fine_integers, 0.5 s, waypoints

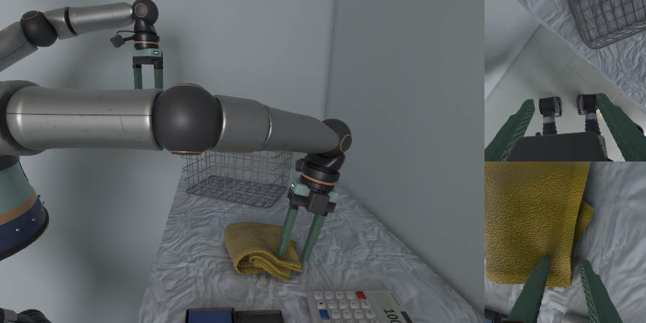R 432 -519 29, -16 16 -97, 69 -69 -23, 38. L 474 -5 271, 0 0 -100, 0 -100 0, 80. Camera -75 -805 361, 74 62 -26, 65 -76 3
43241,-51909,2880,-27072,-11200,1363,3759,47392,-511,27147,31414,17,-6,8000

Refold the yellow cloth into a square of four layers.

42825,-51597,1885,-27020,-11290,1380,1979,47397,-497,27147,31418,14,-8,8000
